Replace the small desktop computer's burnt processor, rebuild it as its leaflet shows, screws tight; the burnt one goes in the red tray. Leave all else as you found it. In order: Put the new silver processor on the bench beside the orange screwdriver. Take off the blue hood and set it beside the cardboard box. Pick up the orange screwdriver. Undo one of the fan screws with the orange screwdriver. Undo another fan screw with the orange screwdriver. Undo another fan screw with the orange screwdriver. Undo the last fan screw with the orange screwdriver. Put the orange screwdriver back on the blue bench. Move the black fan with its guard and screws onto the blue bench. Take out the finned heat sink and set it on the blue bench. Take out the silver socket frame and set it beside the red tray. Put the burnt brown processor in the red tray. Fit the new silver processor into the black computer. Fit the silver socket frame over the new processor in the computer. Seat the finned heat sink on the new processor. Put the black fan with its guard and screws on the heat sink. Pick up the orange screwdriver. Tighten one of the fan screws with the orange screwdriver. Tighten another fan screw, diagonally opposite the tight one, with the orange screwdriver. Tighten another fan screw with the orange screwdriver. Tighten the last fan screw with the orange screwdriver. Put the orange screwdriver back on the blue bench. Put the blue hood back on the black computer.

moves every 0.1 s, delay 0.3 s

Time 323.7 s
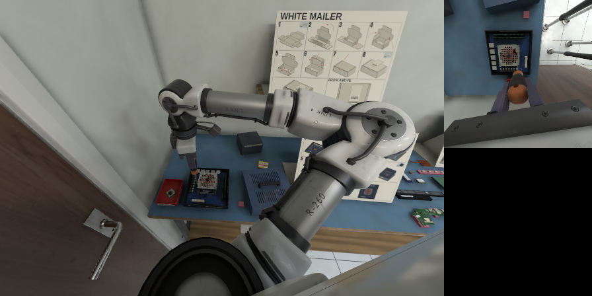C545 R475600329500600500515500401031e559542296 E484545

R500495500500476500500
R500497501500455500500
R500499502499443499500e501529517
R499500501499440499500
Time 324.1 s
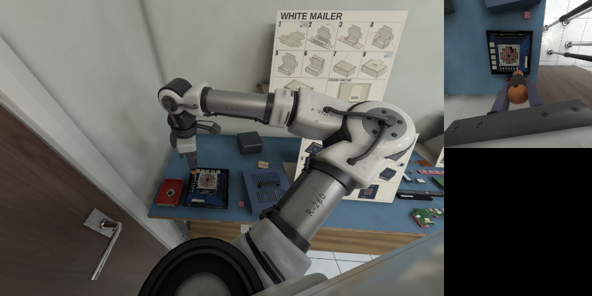C545 R475599329500600500521500402031e559542296 E484545

R499500501500440500500
R499500500500440500500e500511505
R499500500500440500500e499505503
R499500500499441500500e499500501
